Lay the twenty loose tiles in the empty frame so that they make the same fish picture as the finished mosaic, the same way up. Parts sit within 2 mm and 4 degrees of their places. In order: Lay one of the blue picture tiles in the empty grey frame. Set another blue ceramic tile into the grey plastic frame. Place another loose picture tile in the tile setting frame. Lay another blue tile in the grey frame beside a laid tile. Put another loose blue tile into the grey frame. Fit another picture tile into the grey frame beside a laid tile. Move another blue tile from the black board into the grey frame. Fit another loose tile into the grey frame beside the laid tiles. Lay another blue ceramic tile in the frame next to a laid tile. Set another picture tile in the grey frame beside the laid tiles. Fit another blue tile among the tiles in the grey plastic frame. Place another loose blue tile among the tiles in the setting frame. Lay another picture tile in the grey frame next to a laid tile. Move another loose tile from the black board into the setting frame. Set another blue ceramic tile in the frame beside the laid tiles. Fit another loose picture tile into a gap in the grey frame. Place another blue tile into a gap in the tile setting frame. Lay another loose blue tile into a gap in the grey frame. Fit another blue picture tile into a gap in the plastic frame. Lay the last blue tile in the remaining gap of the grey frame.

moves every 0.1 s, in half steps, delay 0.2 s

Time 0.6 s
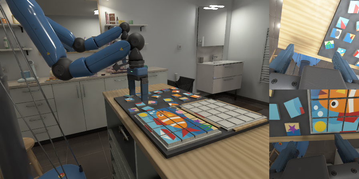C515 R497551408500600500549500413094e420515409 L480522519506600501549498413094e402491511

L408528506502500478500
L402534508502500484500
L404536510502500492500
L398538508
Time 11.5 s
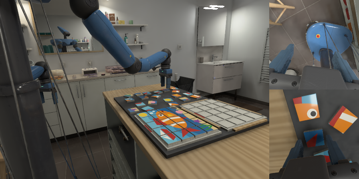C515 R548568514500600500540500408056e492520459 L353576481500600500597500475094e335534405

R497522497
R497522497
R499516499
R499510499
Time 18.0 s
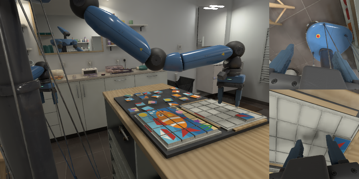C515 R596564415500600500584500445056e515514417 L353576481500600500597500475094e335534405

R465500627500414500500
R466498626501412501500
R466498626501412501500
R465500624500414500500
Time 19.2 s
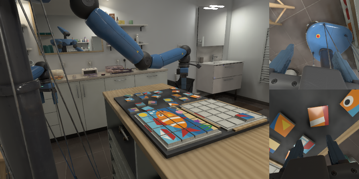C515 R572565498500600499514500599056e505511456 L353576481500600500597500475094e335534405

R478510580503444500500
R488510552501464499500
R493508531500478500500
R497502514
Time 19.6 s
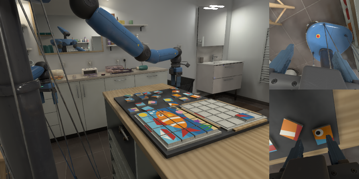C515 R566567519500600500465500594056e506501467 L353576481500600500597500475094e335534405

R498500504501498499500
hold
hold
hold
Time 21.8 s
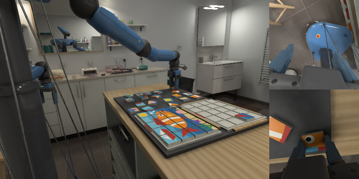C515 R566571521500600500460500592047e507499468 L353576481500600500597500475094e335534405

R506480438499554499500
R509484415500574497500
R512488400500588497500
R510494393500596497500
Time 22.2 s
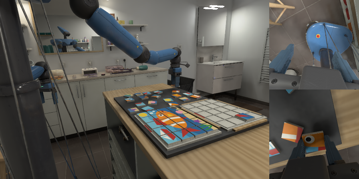C515 R567566510501600500493500600047e503511459 L353576481500600500597500475094e335534405

R512496392500598497500
R512498392500598497500
R513500393500598497500
R512500394500596497500
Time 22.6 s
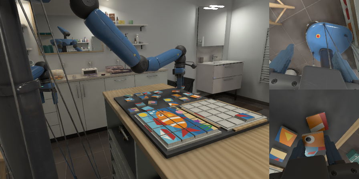C515 R569564487503600500561498579047e500521446 L353576481500600500597500475094e335534405

R510500393502596496500
R512500392503598494500
R510500393504598496500
R510498393504598496500
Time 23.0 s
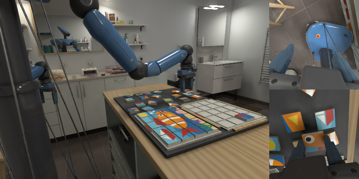C515 R572564463505600498599495516047e497527434 L353576481500600500597500475094e335534405

R510500393503596494500
R513500396503594494500
R512500400504590496500
R509502415504576496500
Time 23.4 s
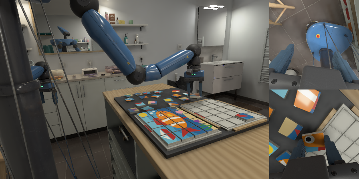C515 R575565439507600497583492445047e496529425 L353576481500600500597500475094e335534405

R506508435504560496500
R505510458503540497500
R502508476500524497500
R501504489499512499500
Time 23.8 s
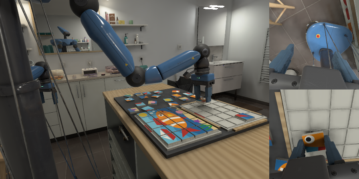C515 R577566422508600497543494410047e496530419 L353576481500600500597500475094e335534405

hold
hold
hold
R500508500
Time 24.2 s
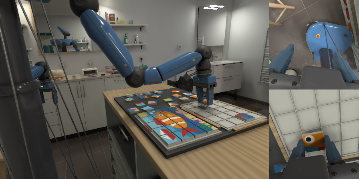C515 R577567420509600496536493407047e495530419 L353576481500600500597500475094e335534405

R500518500
R500520500
R499514501
R497506503
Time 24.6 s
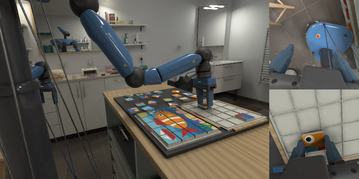C515 R577570420509600496536493407047e495530419 L353576481500600500597500475094e335534405

R494502503501498501500
R496504501504498510500
R500506500508500517510
R500506500505500514509
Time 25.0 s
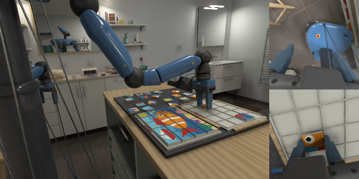C515 R577571420506600497537495407047e495530419 L353576481500600500597500475094e335534405

hold
hold
hold
R500498500
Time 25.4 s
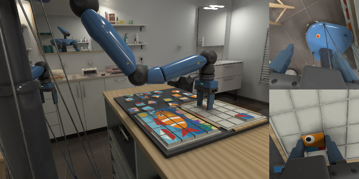C515 R577572420499600499537500407056e499528418 L353576481500600500597500475094e335534405

hold
R500490500
R500480500
R498476510
R495476521
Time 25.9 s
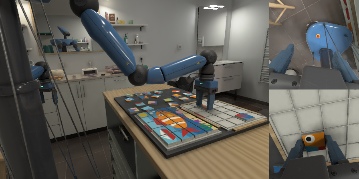C515 R577571420500600499537500407056e499528418 L353576481500600500597500475094e335534405

R488478538
R482482554
R475488574501500499500
R472494588502500496500
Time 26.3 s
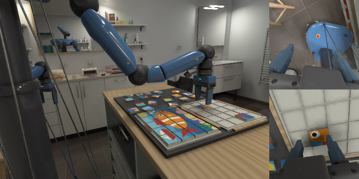C515 R575566426500600499537499407056e498528421 L353576481500600500597500475094e335534405

R470502592
R471508589501498501500
R475512574501498504500
R480512559
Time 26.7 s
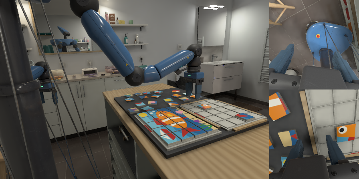C515 R569565445502600500537499407056e493530428 L353576481500600500597500475094e335534405

R488510541
R492508524
R497504508
hold
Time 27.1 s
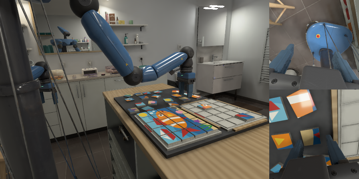C515 R565567457500600500538500407056e492530432 L353576481500600500597500475094e335534405

R500500500
hold
R500502500
R500512500500502500500
R503520500
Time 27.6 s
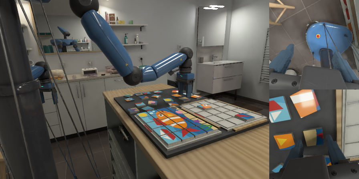C515 R565568458500600500538500407056e492530432 L353576481500600500597500475094e335534405

R503522500500502500500
R500518500
R500512500
R500506500500500500480
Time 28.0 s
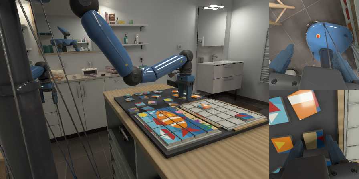C515 R565572458500600500536500407056e491531432 L353576481500600500597500475094e335534405

R500502500
hold
R500500500
hold
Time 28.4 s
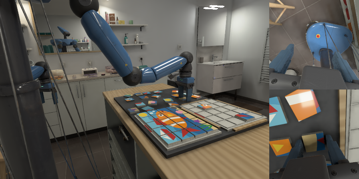C515 R565574458500600500536500407056e491531432 L353576481500600500597500475094e335534405

hold
R500498500
R500490500
R501478499500502500500
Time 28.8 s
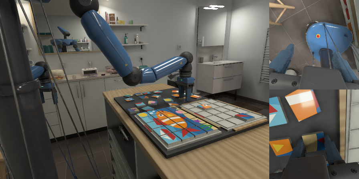C515 R565574458500600500536500407047e491531432 L353576481500600500597500475094e335534405

R509472492500508500500
R516472482499518499500
R530476467499536499500
R546480452499552499500
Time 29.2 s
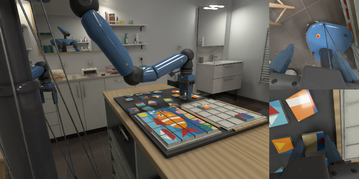C515 R567568456500600500530500405047e493530432 L353576481500600500597500475094e335534405

R565484438499568496500
R576488426499582493500
R580492419500588492500
R580496419502588493500
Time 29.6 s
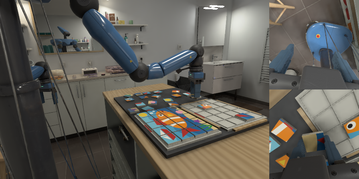C515 R580565443502600498479499402047e502524428 L353576481500600500597500475094e335534405

R580498421502588493500
R577498424502584490500
R565502435503570492500
R550508451502554493500
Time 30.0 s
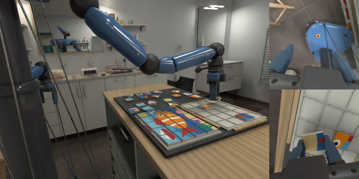C515 R598565426506600497423503436047e515514421 L353576481500600500597500475094e335534405

R533510467502538496500
R518508481500522497500
R507502493500510497500
R501500499
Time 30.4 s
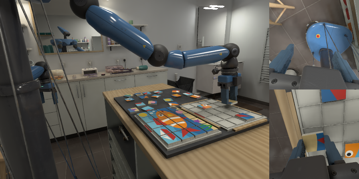C515 R606567417508600496408506462047e521506418 L353576481500600500597500475094e335534405

hold
hold
R501508501
R500516503
R500514503
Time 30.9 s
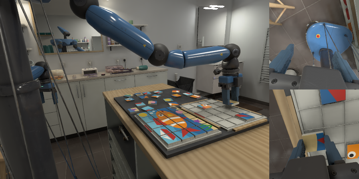C515 R606567417509600496407507464047e521506418 L353576481500600500597500475094e335534405

R499512501
R496506501
R494504503501500501500
R499504501504500510500
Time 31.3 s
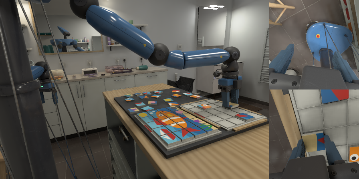C515 R606570418509600496407507463047e521507418 L353576481500600500597500475094e335534405

R500508500508500517510
R500504500507500513509
hold
R499500501
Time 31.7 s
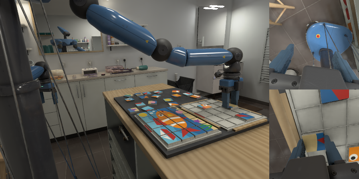C515 R606572418501600500407500464047e527497417 L353576481500600500597500475094e335534405

R499498501
R500490500
R500480500
R495476510500498500500
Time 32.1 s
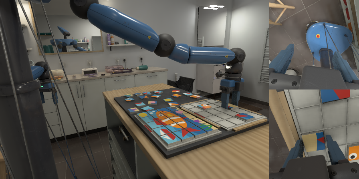C515 R606571418500600500407500463056e527497417 L353576481500600500597500475094e335534405

R488476522500494500500
R477480543500488500500
R469484564500482500500
R458490587500474500500
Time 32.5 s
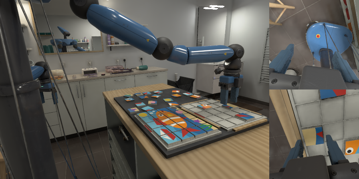C515 R604566421500600500408500461056e523504420 L353576481500600500597500475094e335534405

R447494605501468501500
R443498612500468503500
R443500612499468501500
R444500614500466500500
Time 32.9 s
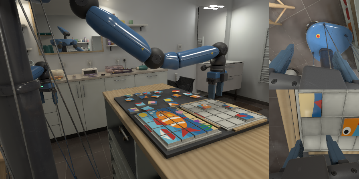C515 R594564441500600500418500442056e514513429 L353576481500600500597500475094e335534405

R442500615501466501500
R441500613501466501500
R443500612500466500500
R444504611500468500500
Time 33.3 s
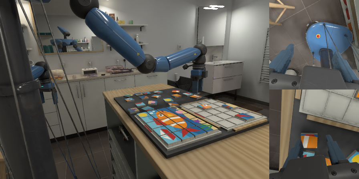C515 R581564466500600500436500423056e506518440 L353576481500600500597500475094e335534405

R447508608501470501500
R453512591501474501500
R464510571500478500500
R477510549501486499500
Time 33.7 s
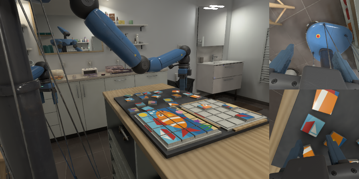C515 R568566490500600499456499410056e501518450 L353576481500600500597500475094e335534405

R486508529503492500500
R492506512501496501500
hold
hold
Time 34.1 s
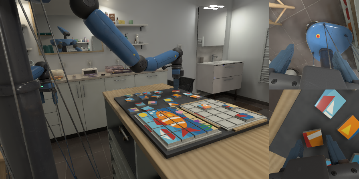C515 R564568500500600500465500406056e499518453 L353576481500600500597500475094e335534405

hold
R500510500
R499522499
R499524499
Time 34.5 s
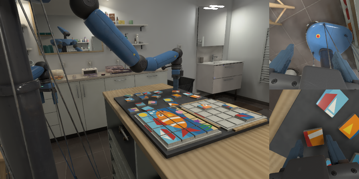C515 R564569500500600500465500406056e499518453 L353576481500600500597500475094e335534405

R500518500
R500512500
R500508500500500500480
hold
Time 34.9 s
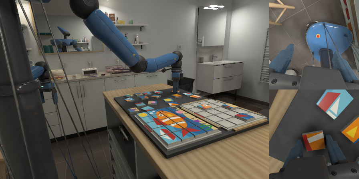C515 R563573500500600500465500406056e499518453 L353576481500600500597500475094e335534405

hold
hold
hold
hold
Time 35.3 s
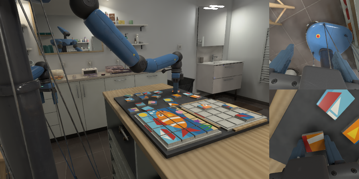C515 R563574500500600500465500406047e499518453 L353576481500600500597500475094e335534405

R500498500
R500488500
R500478497
R502474487500492500500
R504474472500480500500
R509474448499464499500
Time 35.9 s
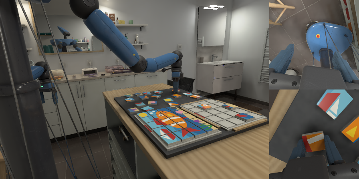C515 R564571500500600500466500406047e499518453 L353576481500600500597500475094e335534405

R515478427499450499500
R519484402497432497500
R522488382497416497500
R523494374496408498500
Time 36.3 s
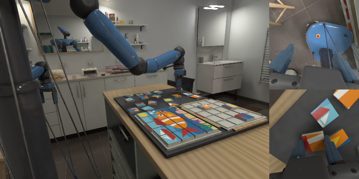C515 R566566487501600500497500400047e498523445 L353576481500600500597500475094e335534405

R524496372493408498500
R526498371493408498500
R525500374493408498500
R524500372493406498500
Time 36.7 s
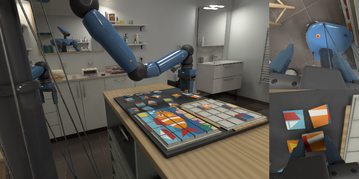C515 R572564459504600499561497421047e497527432 L353576481500600500597500475094e335534405

R524500375493408498500
R524498375493410498500
R524500381492414500500
R520504400492426500500
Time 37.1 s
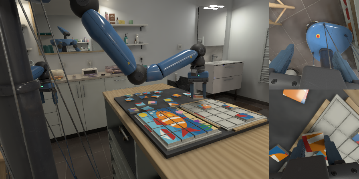C515 R578564431506600498598494479047e498528421 L353576481500600500597500475094e335534405

R515508424493442498500
R508508449496462498500
R506508471497476500500
R503504486
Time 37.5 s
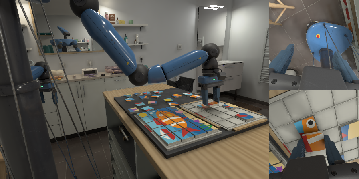C515 R582566411508600496595493529047e499527415 L353576481500600500597500475094e335534405

hold
hold
hold
R499508501
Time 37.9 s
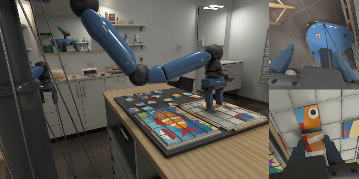C515 R582567408508600496593494536047e500527414 L353576481500600500597500475094e335534405

R499518501499500499500
R500518500
R500512500
R496506501
